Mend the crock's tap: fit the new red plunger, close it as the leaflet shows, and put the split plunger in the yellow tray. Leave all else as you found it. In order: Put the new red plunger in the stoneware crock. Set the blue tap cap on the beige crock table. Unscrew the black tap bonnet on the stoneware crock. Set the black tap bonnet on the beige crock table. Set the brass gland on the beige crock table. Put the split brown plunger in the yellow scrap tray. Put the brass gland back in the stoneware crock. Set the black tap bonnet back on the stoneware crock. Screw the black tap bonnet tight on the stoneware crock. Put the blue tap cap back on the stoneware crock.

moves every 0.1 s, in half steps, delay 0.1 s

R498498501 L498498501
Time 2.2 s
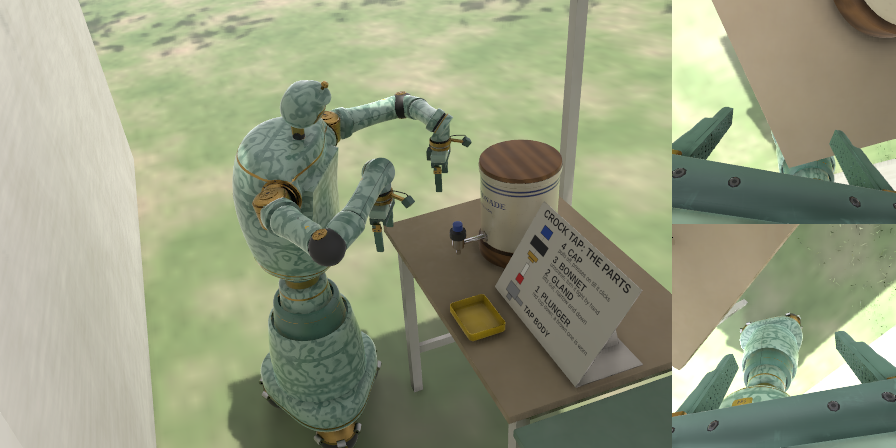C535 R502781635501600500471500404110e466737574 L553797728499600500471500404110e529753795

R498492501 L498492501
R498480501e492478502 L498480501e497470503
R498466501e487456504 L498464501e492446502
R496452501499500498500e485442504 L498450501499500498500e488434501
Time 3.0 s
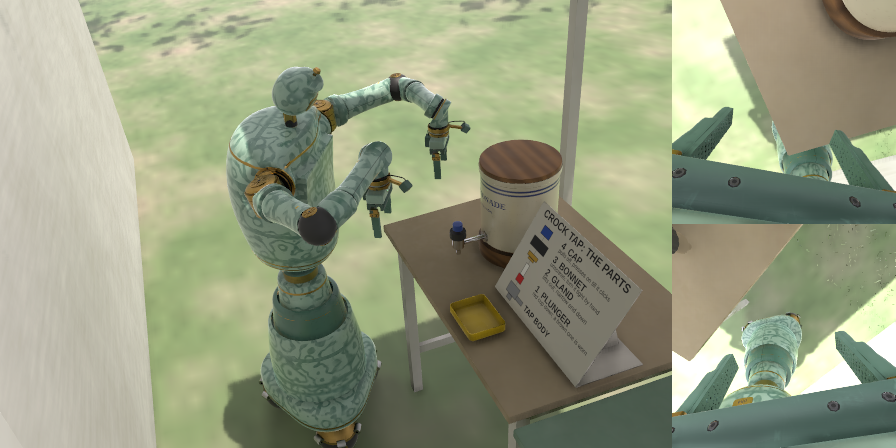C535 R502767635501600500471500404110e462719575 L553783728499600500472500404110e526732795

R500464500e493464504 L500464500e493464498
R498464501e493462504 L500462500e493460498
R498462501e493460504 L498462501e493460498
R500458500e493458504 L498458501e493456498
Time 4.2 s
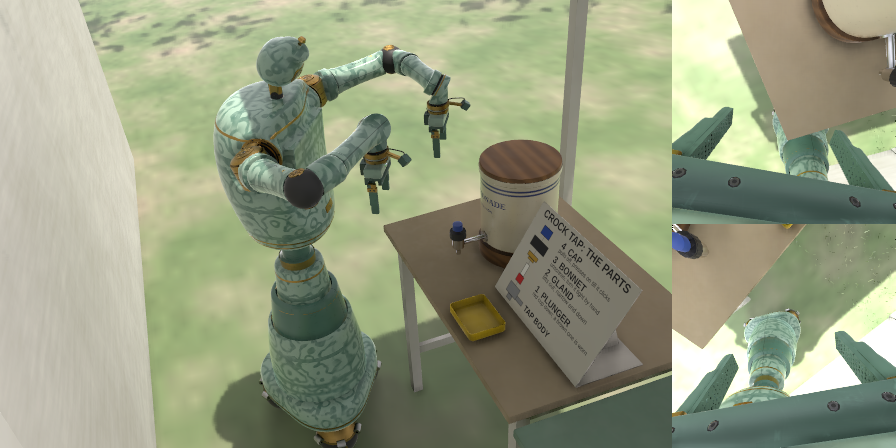C535 R503749635500600500471500404110e458697578 L553765728499600500472500404110e522709793

hold
hold
L493474521501488502500
L489450542499474504500
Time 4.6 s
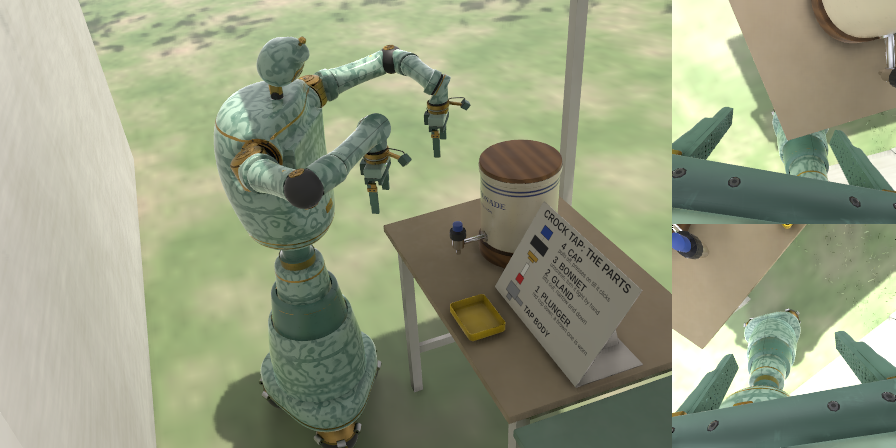C535 R502749635500600500471500404110e458697578 L553763729499600500474500403110e522708794

L484428562499460504500
L480418572500454506500
L481414576502452506500
L482416571502454508500
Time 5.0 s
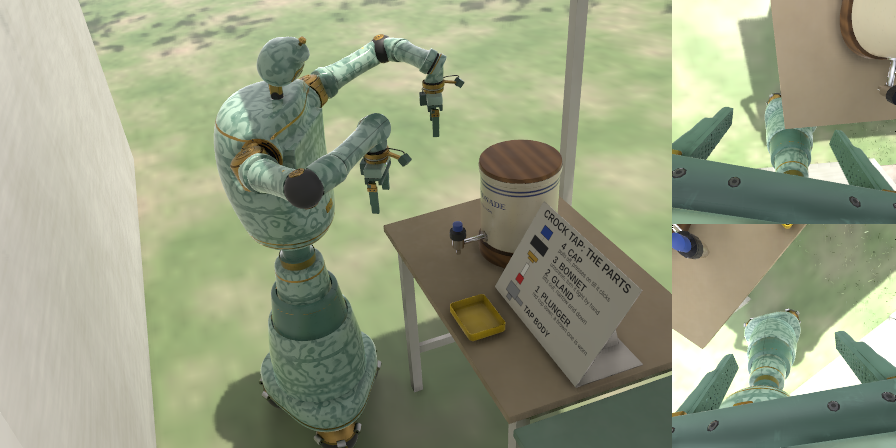C535 R502749635500600500471500404110e458697578 L550748743496600499504499400110e514700805

L484428562502460506500
L487442549501468504500
L493466529501482504500
hold
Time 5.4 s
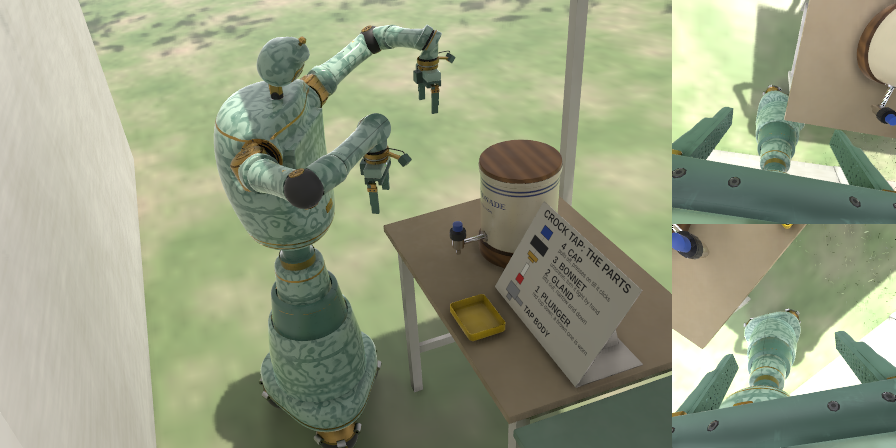C535 R502749635500600500471500404110e458697578 L547737753493600498527500404110e507695810

hold
hold
L498496501
hold
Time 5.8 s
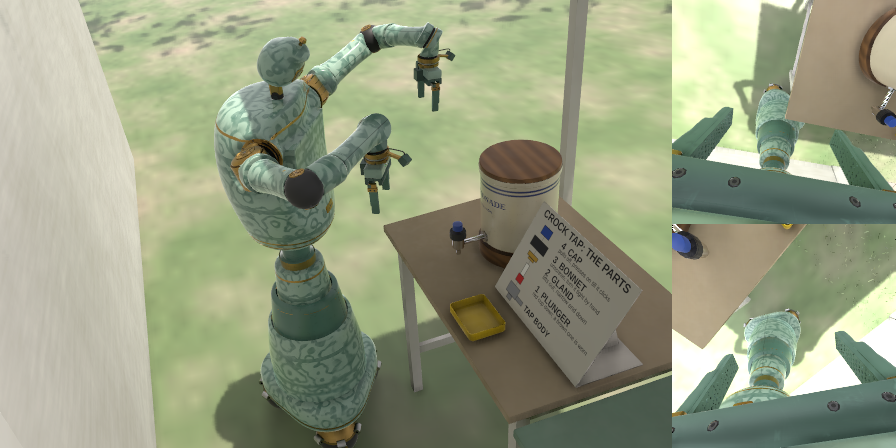C535 R502749635500600500471500404110e458697578 L548737753493600498527501404110e508695810

L498494501
L496494501
hold
hold
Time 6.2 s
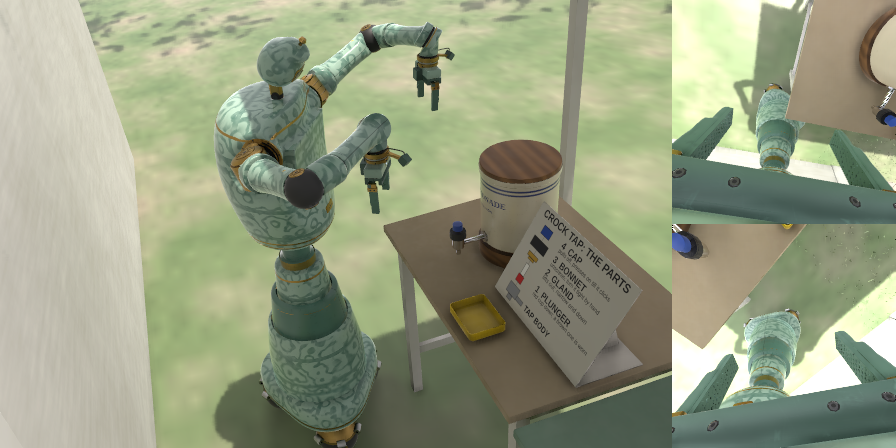C535 R502749635500600500471500404110e458697578 L547736753493600498527501404110e507694810

hold
L500496500
B501499500
B503497500
B504495499
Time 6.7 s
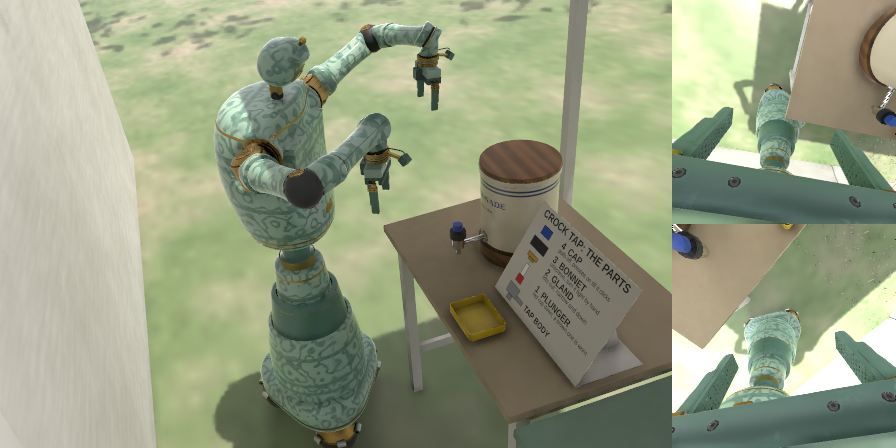C535 R503748635500600500471500404110e458697577 L547736753493600498527500404110e508694809

B506494499
B508492499
B509490499
L500498500 B511488498
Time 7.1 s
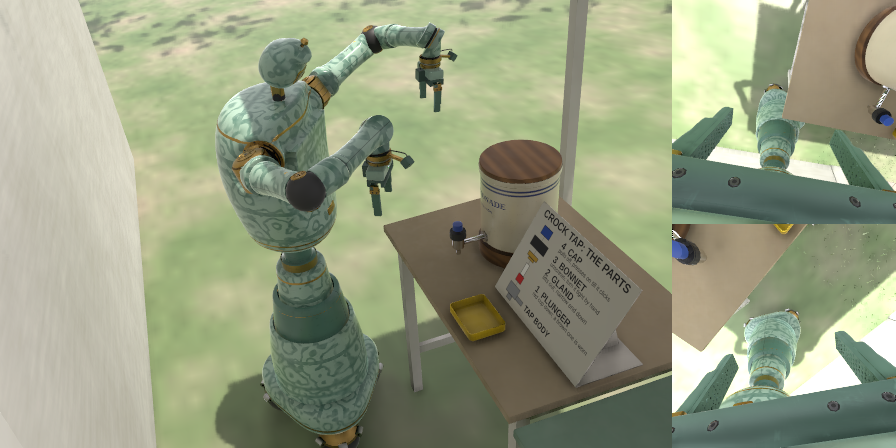C535 R505749630500600500470500404110e460697573 L550736748493600498527500404110e510694805

B513487498
B514485498
B515483497
B517482497
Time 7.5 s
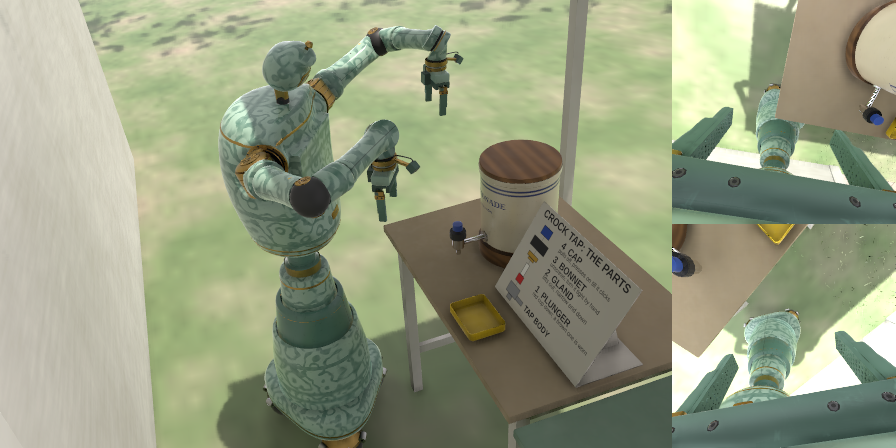C535 R508749622500600500470500405110e463697566 L554736740493600498526500403110e514694797

B519481497
B520479497
B521477497
B522476497
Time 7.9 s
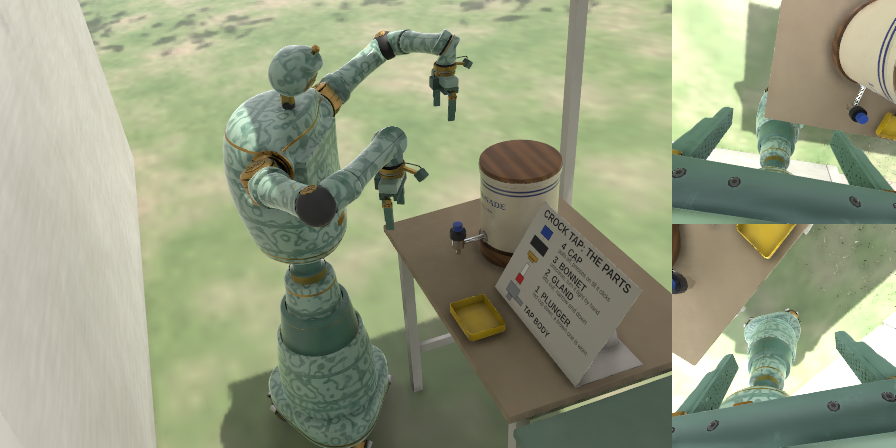C535 R512749611500600500469500405110e467697555 L559736728492600499525501403110e520694786

B524475496
B525474496
B526472496
B526471496
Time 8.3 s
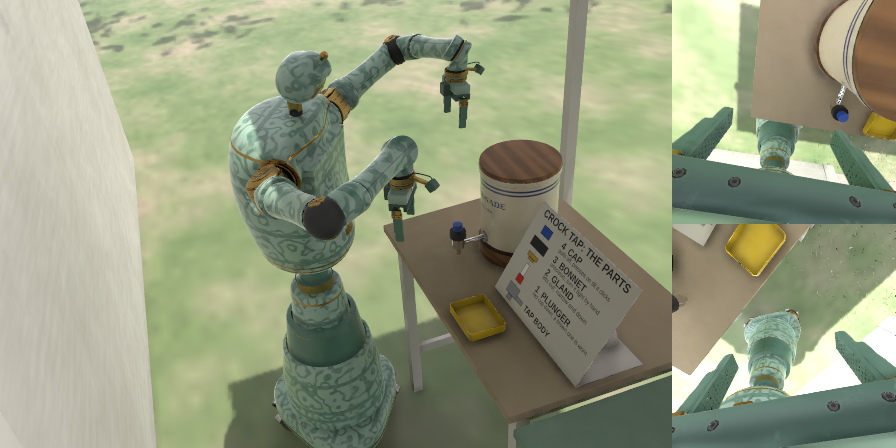C535 R517749599500600500468500405110e471697545 L565736716493600499524500403110e526694775

B527471495
B529470495
B529469496
B530468496
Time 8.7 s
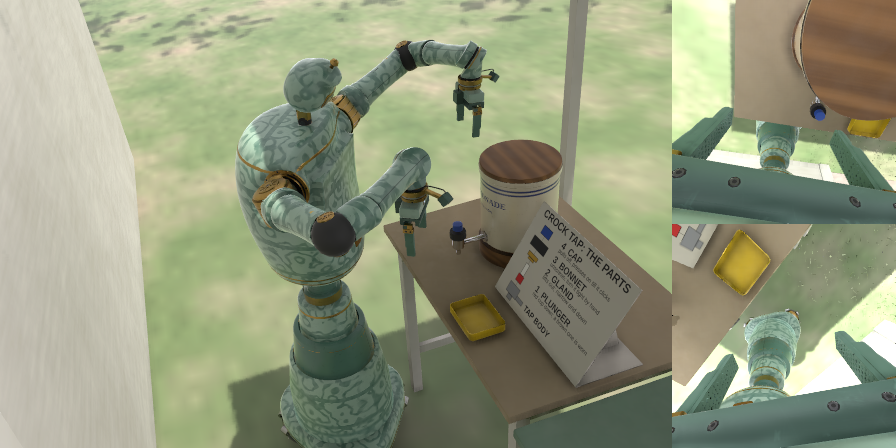C535 R524749580500600500467500406110e477697525 L574736696492600499523501403110e536694755

B531467495
B531466495
B531466495
B532466495
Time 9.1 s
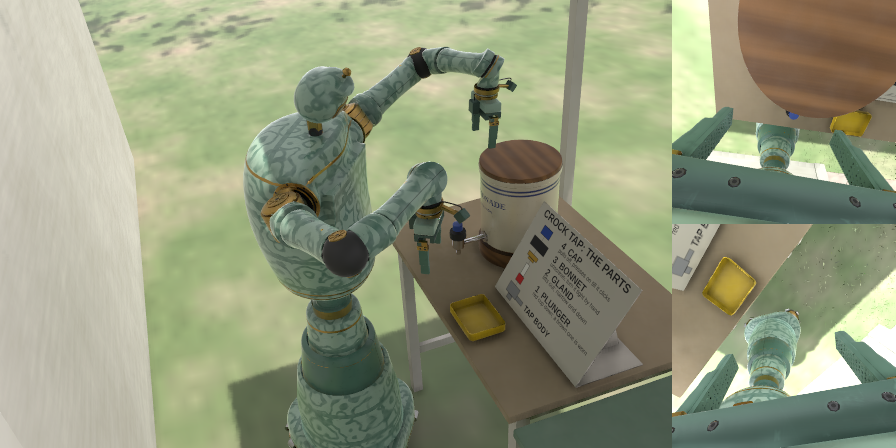C535 R531749562500600500465500406110e483697507 L582736677492600499521501402110e545694736

B532467495
B532466495
B532466495
B532465495
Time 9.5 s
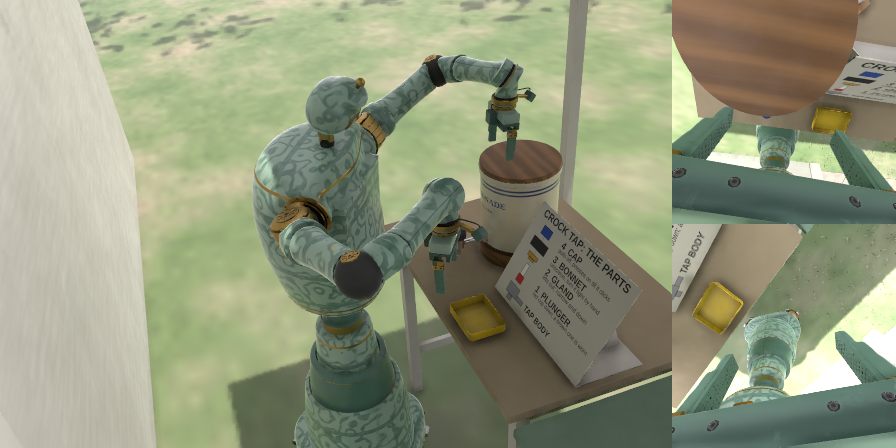C535 R536749545500600500464500407110e487697494 L589736660492600499520501402110e552694722

B532465495
B532466495
B531467495
B531467495
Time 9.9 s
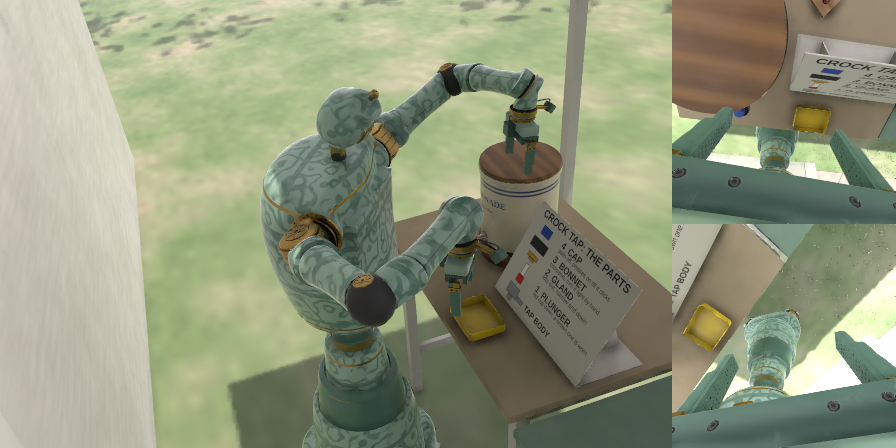C535 R543749524500600500463500407110e494697471 L598736638492600499518501402110e563694698

B531467495
B530468495
B529469495
B528470496
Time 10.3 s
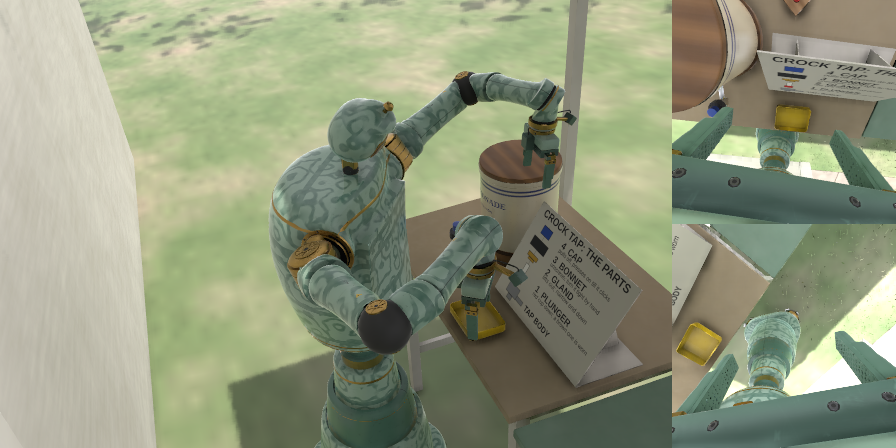C535 R549749506500600500461500408110e499697454 L605736619492600499517501401110e571694679

B527471496
B527471496
B526472496
B525473496
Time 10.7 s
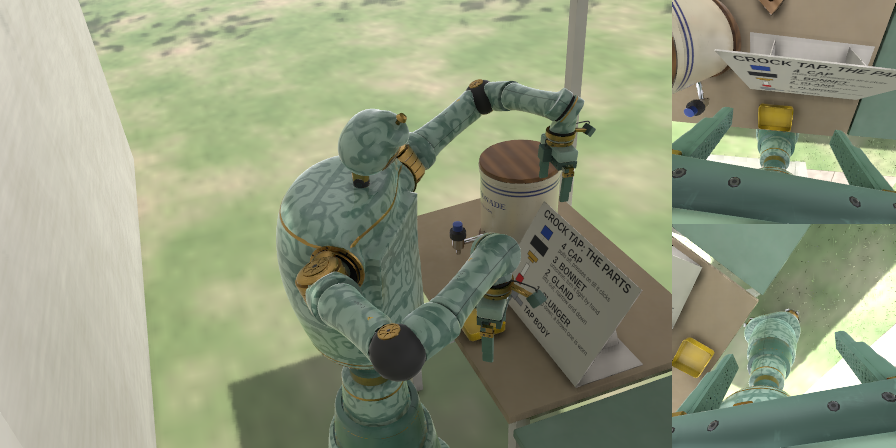C535 R554749490500600500460500408110e503697438 L611736602492600499516501401110e578694663

B524475496
B523476496
B521477497
B520479497
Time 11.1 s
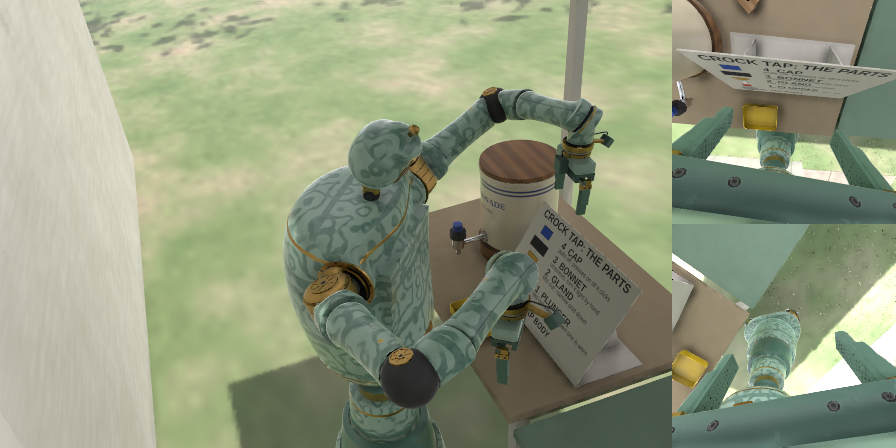C535 R558749476500600500459500409110e507697425 L617736588492600499515501401110e584694649

B519480497
B517482497
B515483498
B514485498
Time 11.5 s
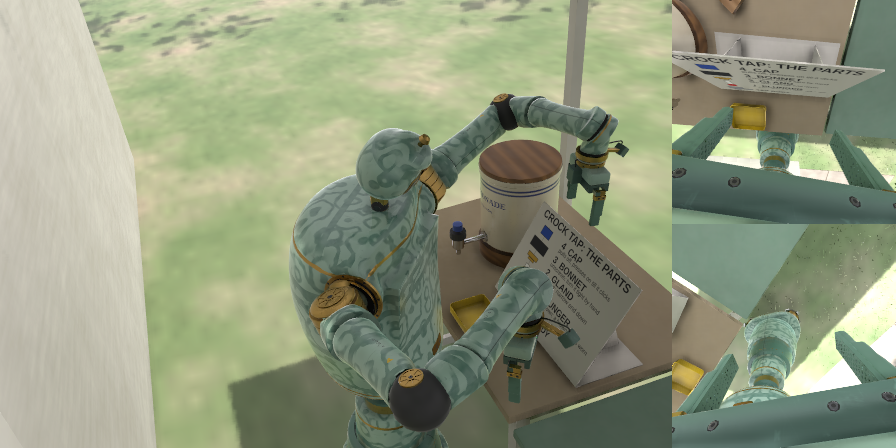C535 R561749465500600500459500409110e509697415 L620736577492600500514501401110e588694638

B513486498
B511488498
B509490499
B508492499
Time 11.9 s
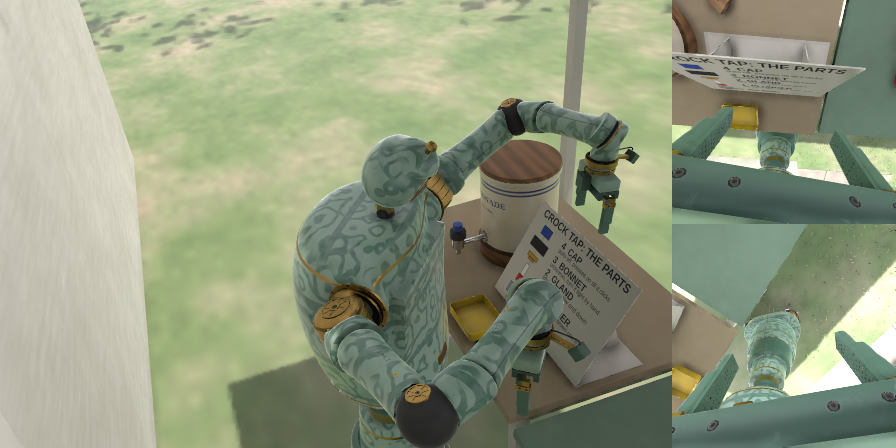C535 R563749458500600500458500409110e511697408 L623736569492600500514501401110e591694631

B507494499
B505496499
B502497499
hold
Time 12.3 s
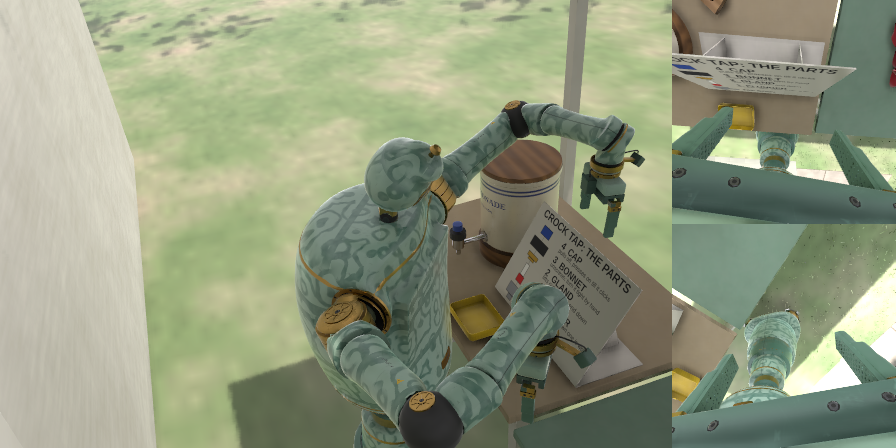C535 R564749456500600500458500409110e511697405 L624736566492600500513501401110e592694628

hold
hold
hold
hold
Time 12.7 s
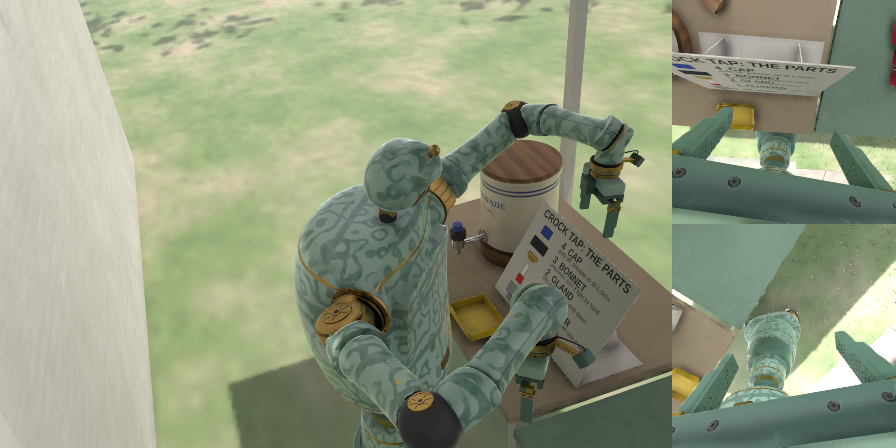C535 R563749456500600500458500409110e511697405 L624736567492600500513501401110e592694628

hold
hold
hold
hold
L498498530499492498460
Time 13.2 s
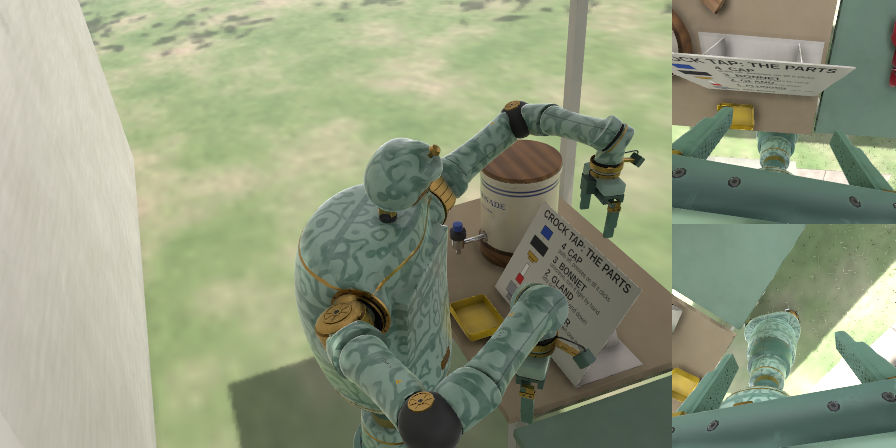C535 R563749456500600500458500409110e511697405 L624736567492600500513501401110e592694628

L496498561501484496460
L496498590500478494460
L496500605502474493474
L498502613502470491500
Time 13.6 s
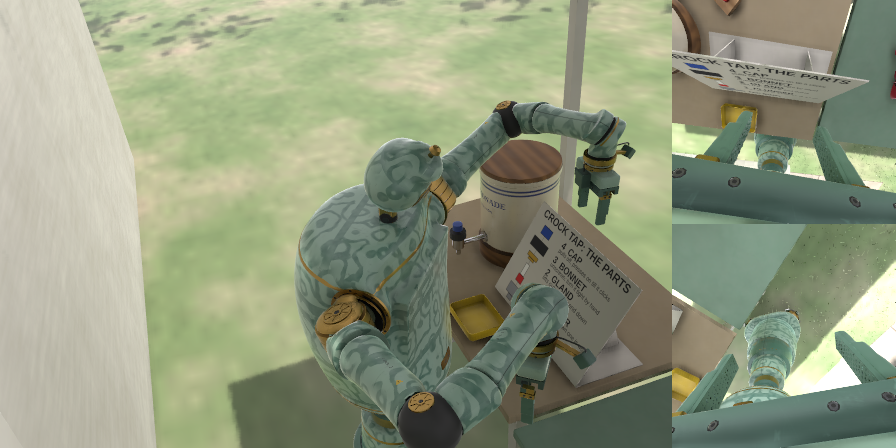C535 R563749456500600500458500409110e511697405 L623736580496600499525500403055e584699640

L500506614504470493500
L502512613504468493500
L507518614505466495500
L512528611505466495500
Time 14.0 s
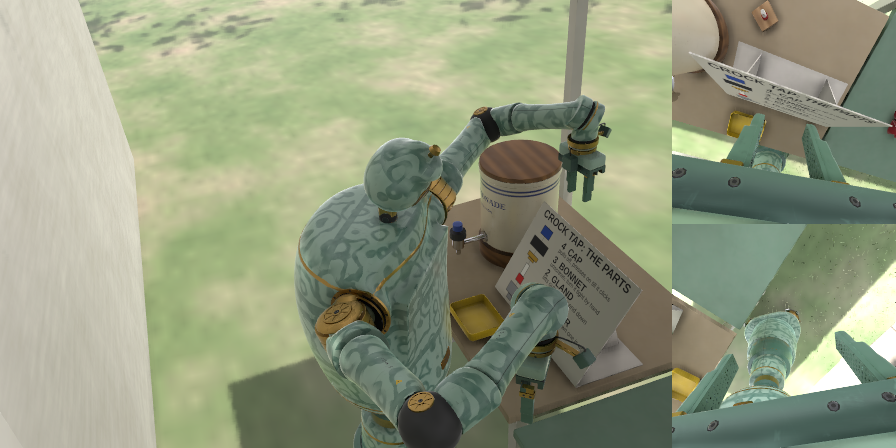C535 R563749456500600500458500409110e511697405 L624738603502600500546499411044e572709651

L519536607507464494500
L527548598507462494500
L534562586505462496500
L545576566503464497500
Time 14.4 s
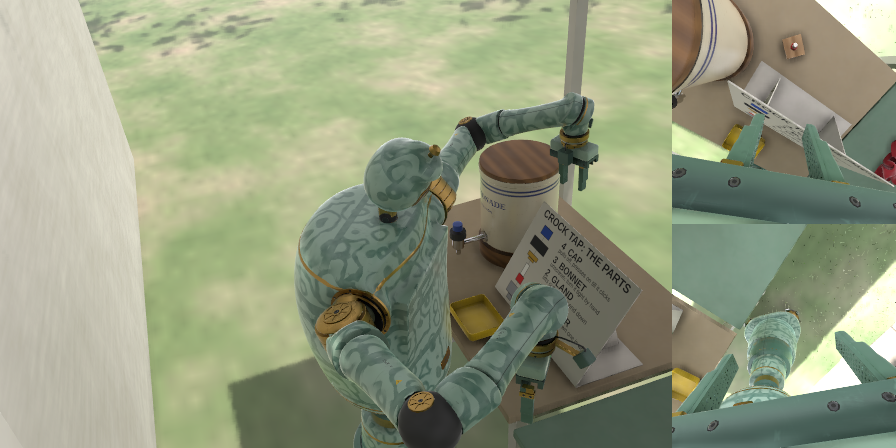C535 R563749456500600500458500409110e511697405 L628747624505600504567500426044e565716655

L553584548503468497500
L556590530503470497500
L555594518501472498500
L553598512501476498500
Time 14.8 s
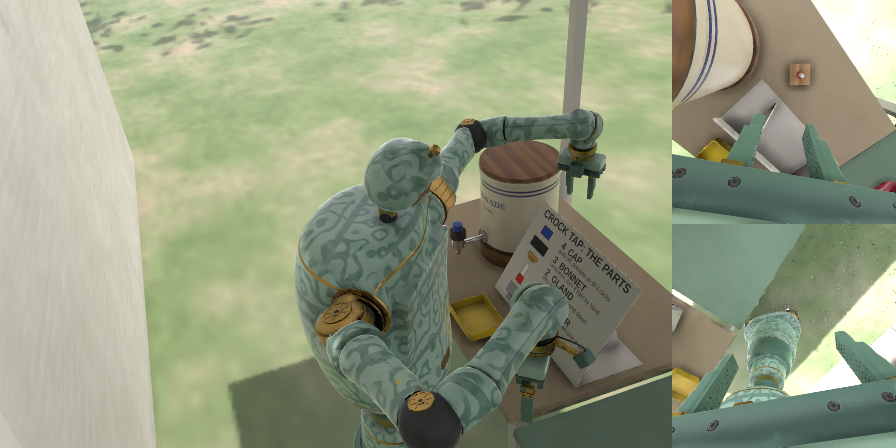C535 R563749456500600500458500409110e511697405 L639766633504600507582501443044e570715653

L548600510501478498500
L542602511501482498500
L534604511499484498500
L525602510499488496500
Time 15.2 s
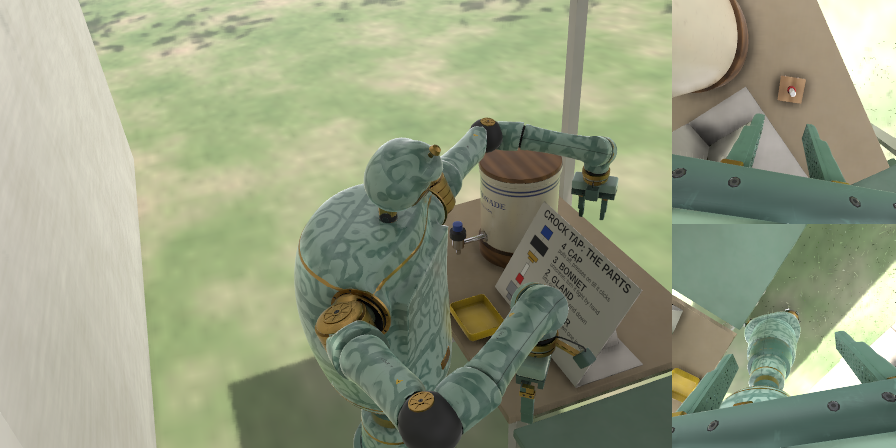C535 R563749456500600500458500409110e511697405 L648787636502600508590502456044e579714646

L519596507499492496500
L510578508501496498500
L505558505501498498500
L502532501
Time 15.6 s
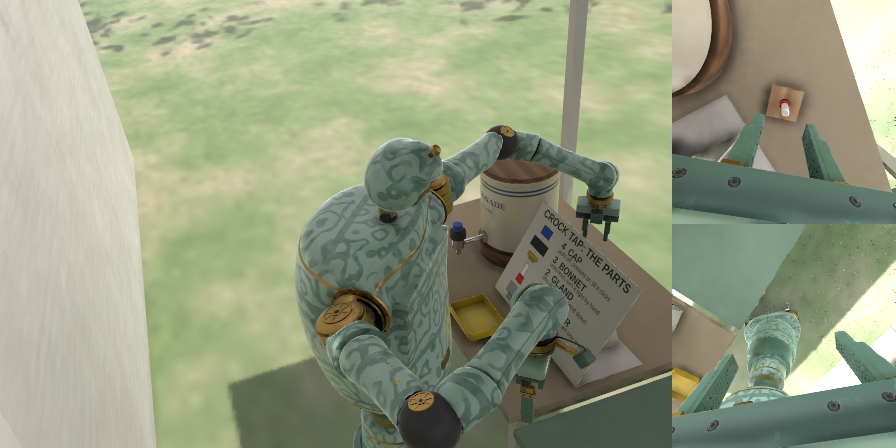C535 R563749456500600500458500409110e511697405 L651806637502600509592501461044e586718640

L500510500499500498500
hold
hold
hold
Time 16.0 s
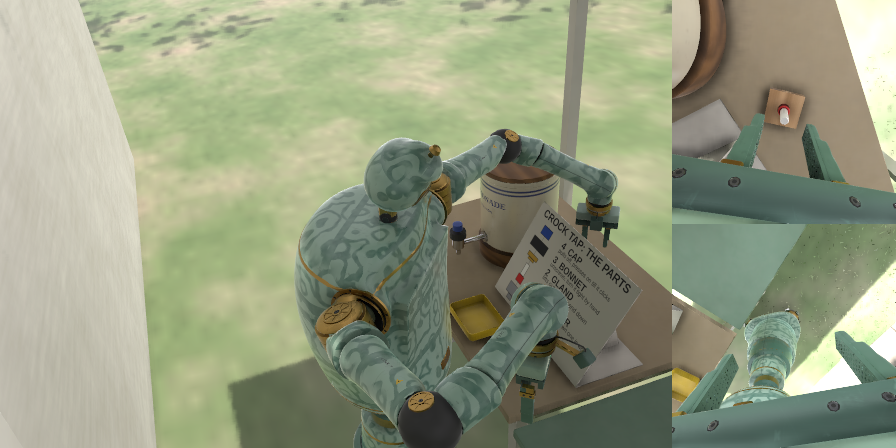C535 R563749456500600500458500409110e511697405 L652808637503600508592500462044e586719640

hold
L501498498
hold
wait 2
L498516494
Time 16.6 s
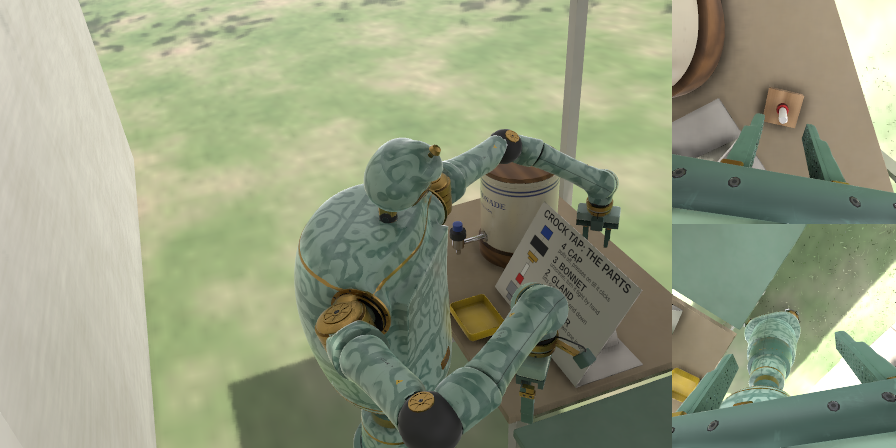C535 R563749456500600500458500409110e511697405 L652809637503600508592500462044e586719640

L499536488
L497546490
L498546494
L498538499
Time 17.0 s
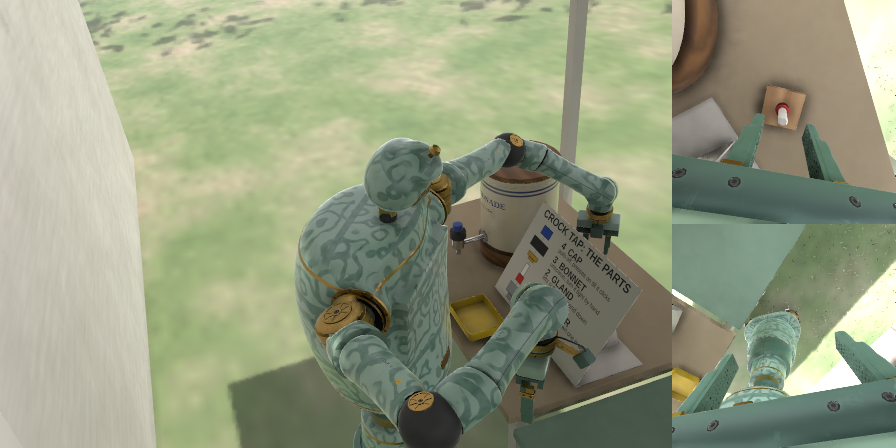C535 R563749456500600500458500409110e511697405 L652816636503600508592500462044e589722636

L498528501
L498514501
hold
hold
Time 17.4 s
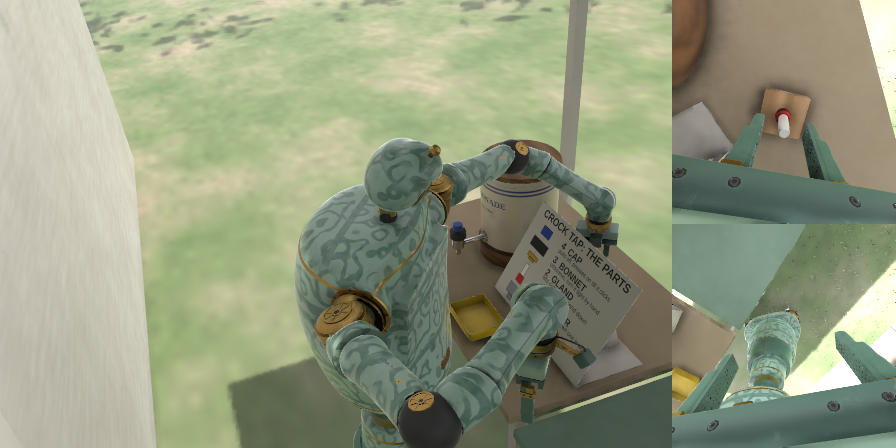C535 R563749456500600500458500409110e511697405 L652822636503600508592500462044e590725635

hold
L500496500500500500460
L500496500500500500460
L500496500500500500471
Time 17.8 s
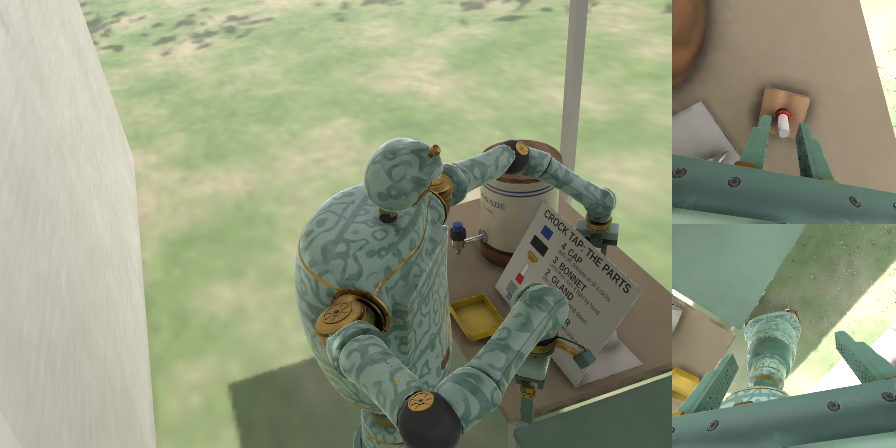C535 R563749456500600500458500409110e511697405 L652822635503600508592500462011e590725635

L498498501
L498494501
L498478499
L499456498
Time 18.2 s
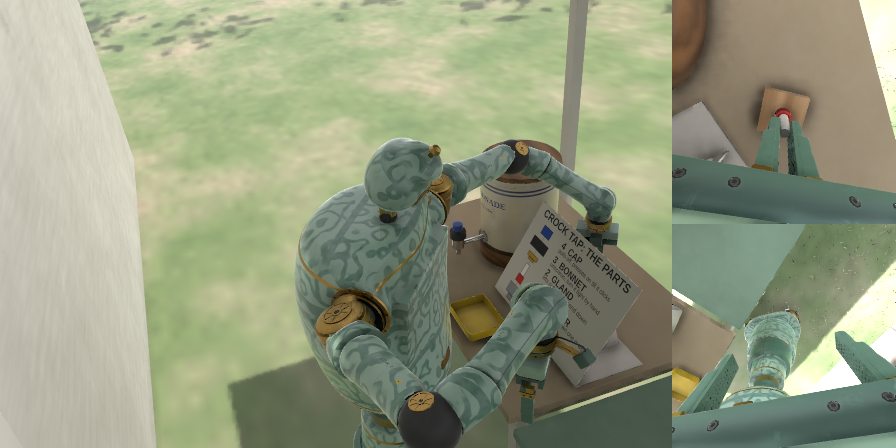C535 R563749456500600500458500409110e511697405 L652820635503600508592500461010e590724635

L500430500
L498412501
L498398501
L500392500
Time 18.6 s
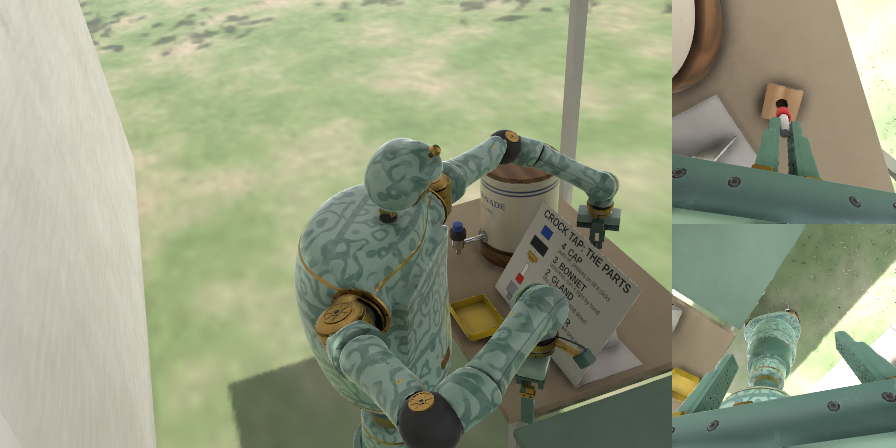C535 R563749456500600500458500409110e511697405 L652804635504600508592499461010e584718642

L500390500
L498388501
L489388499501504502500
L478392496501510502500
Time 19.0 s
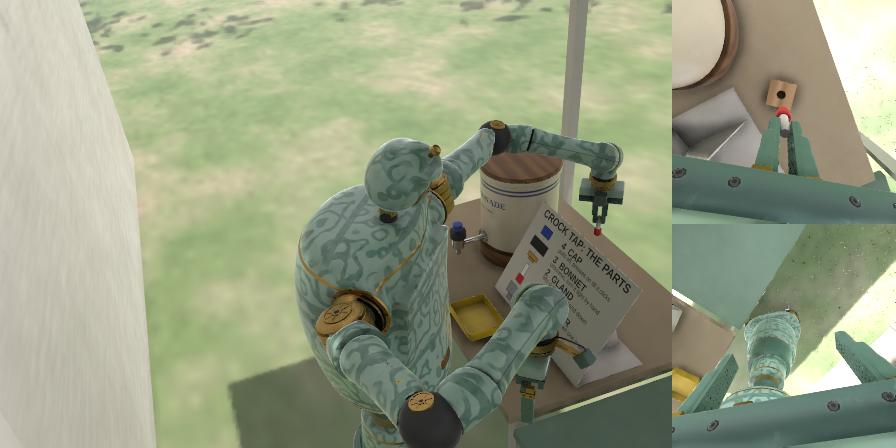C535 R563749456500600500458500409110e511697405 L651781635504600508592500461010e579714646

L465396495501514502500
L457398493499518502500
L450400491501522502500
L445402490501524502500
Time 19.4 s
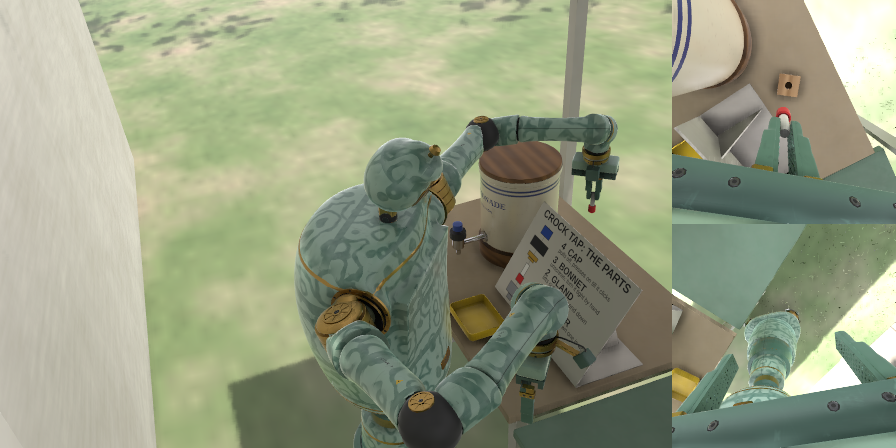C535 R563749456500600500458500409110e511697405 L643760634505600507586499449010e572713651

L445404488501524502500
L446404486501526502500
L454404477501534502500
L466406466501542502500
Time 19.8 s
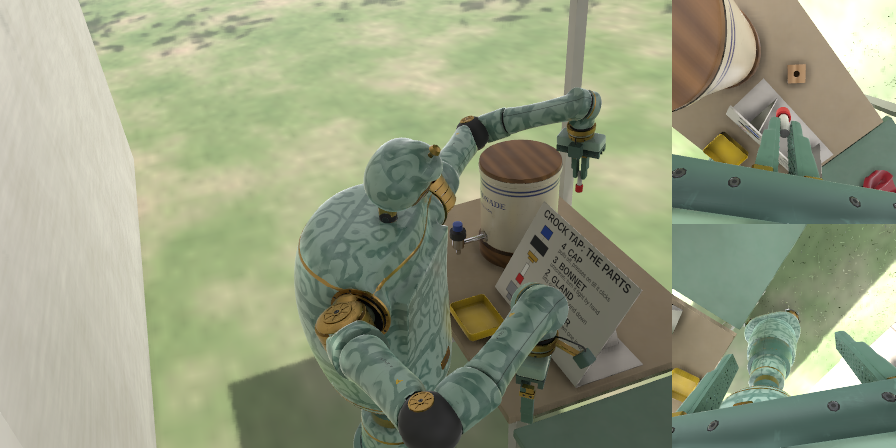C535 R563749456500600500458500409110e511697405 L633741631507600506574499433010e568714654

L489414445501552504500
L514428430501558504500
L538452421501560502500e548452462
L553474423500554500500
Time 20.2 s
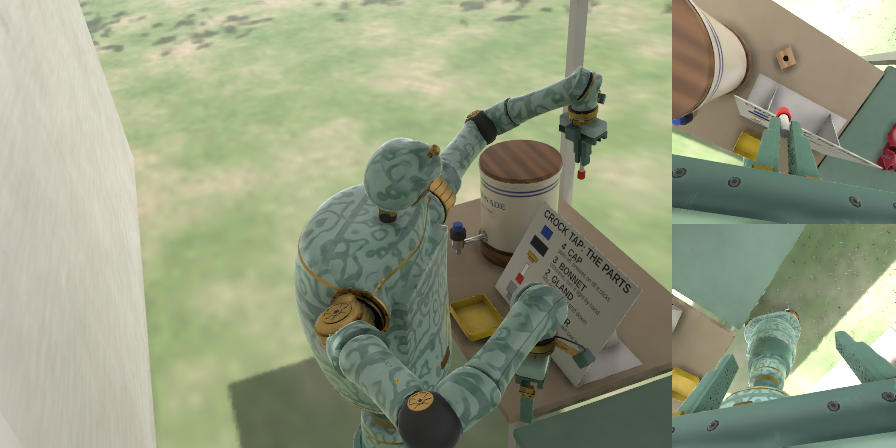C535 R563749456500600500458500409110e511697405 L635727618507600504543501410010e576706648

L555486437499544498500
L545498452498534499500
L526498474498520499500
L508498490
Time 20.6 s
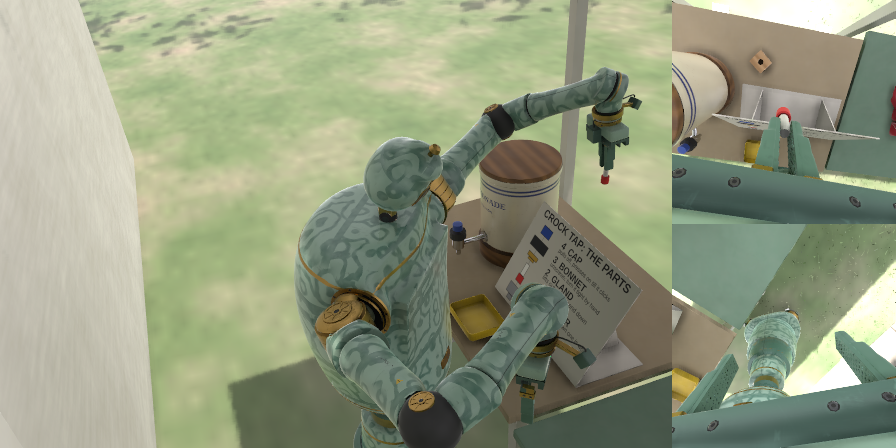C535 R563749456500600500458500409110e511696405 L644726607508600502519500402010e583701641

hold
L498498501
hold
B499502504
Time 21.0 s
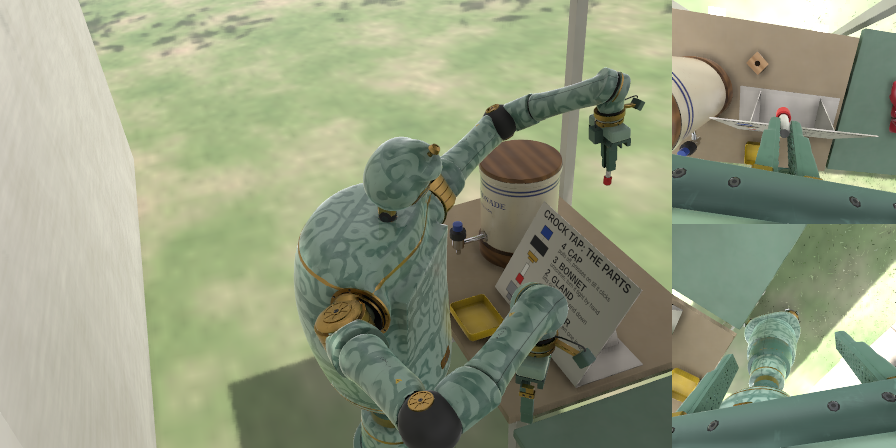C535 R563749456500600500458500409110e511696405 L644726607508600501519500402010e583701641

B497506512
B495512521
B493516529
B490521537
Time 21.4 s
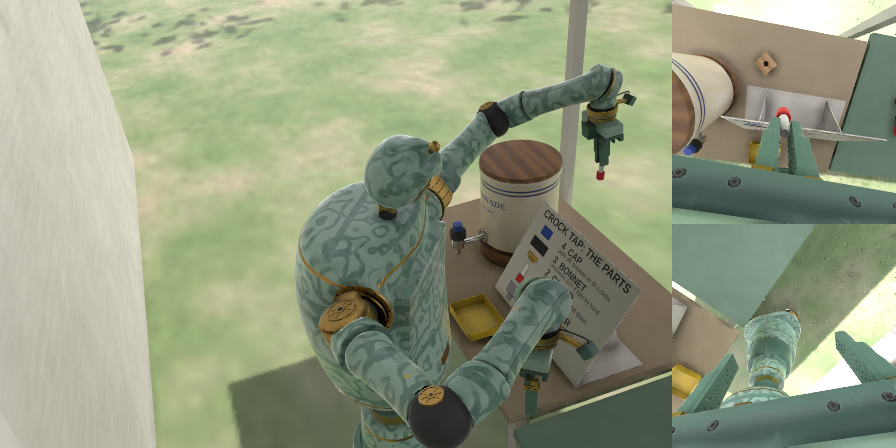C535 R567749464500600500463501407110e518696411 L640726619508600502524500403010e578701650

B488525545
B486529552
B484532558
B482535564
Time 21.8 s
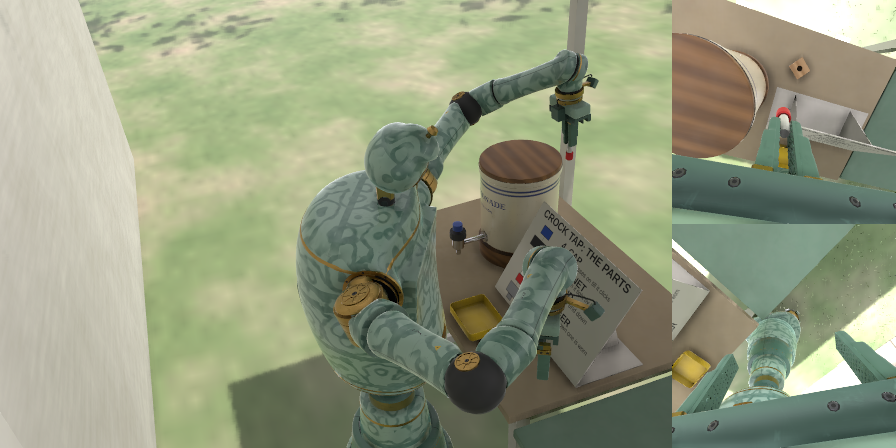C535 R576749488500600501477501403110e535696428 L626726652508600503538500408010e559701674

B481537569
B480540574
B479542577
B478543578
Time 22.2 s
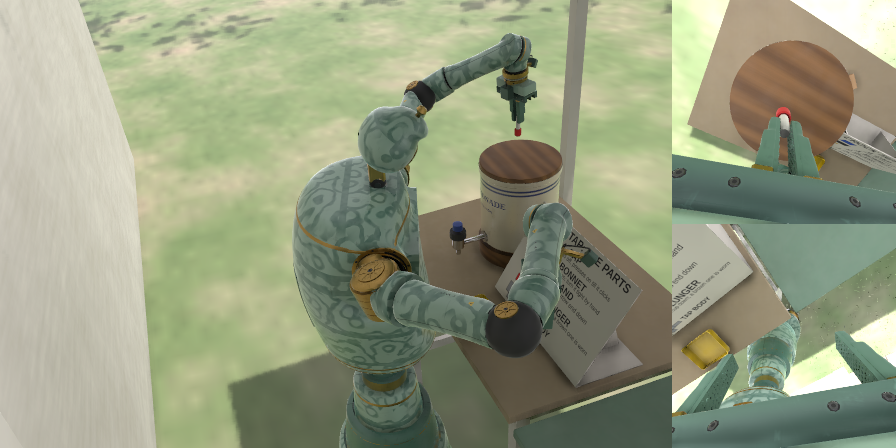C535 R582749519500600500494500400110e550696449 L601726689507600504554500416010e537701695

B477543579
B477544581
B478543579
B478542577
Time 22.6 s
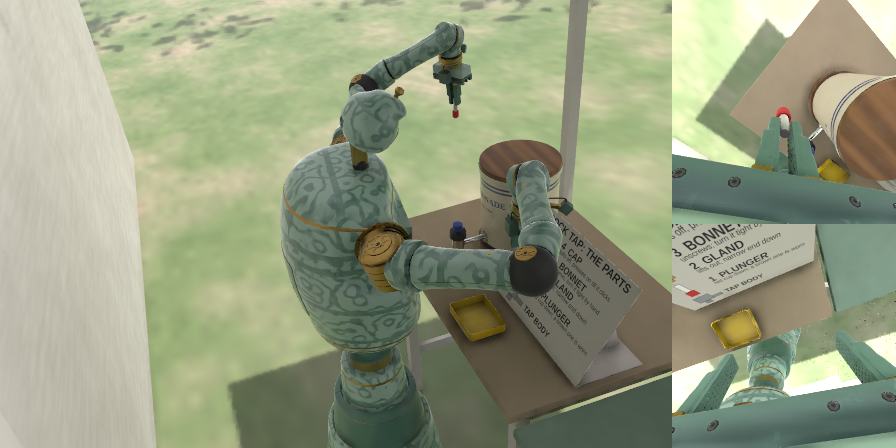C535 R581749564500600500520500402110e569696493 L555726734506600506574500433010e487701725

B479541574
B480539571
B482536566
B483533561
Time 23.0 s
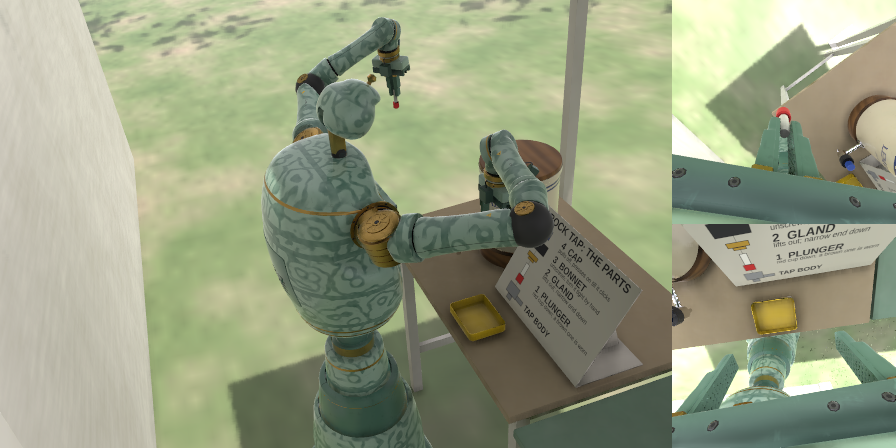C535 R571749599500600500540500408110e574696527 L511726761505600507586499449010e446701737

B485530554
B487527548
B490522540
B492518533
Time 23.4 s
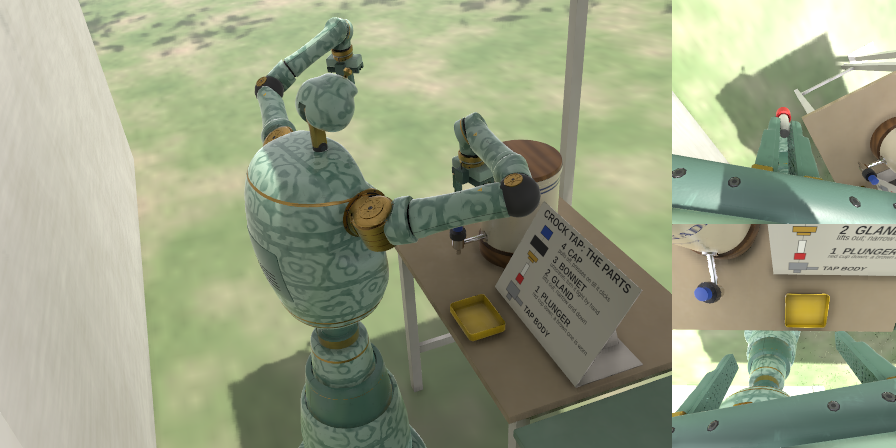C535 R560748622500600500552500415110e574696551 L478726773504600507592499462010e417701741

B494513524
B496508515
hold
hold
